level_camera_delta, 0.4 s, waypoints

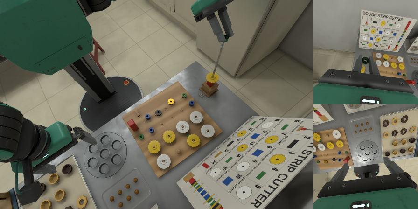R -275 410 66, 0 100 0, -82 0 -58, 110. L 159 377 399, 41 67 -62, -84 0 -55, 21. Camera 1457, -11 90 43, 99 13 0

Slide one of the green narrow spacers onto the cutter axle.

R500500500500500500500 L500509500500500500479
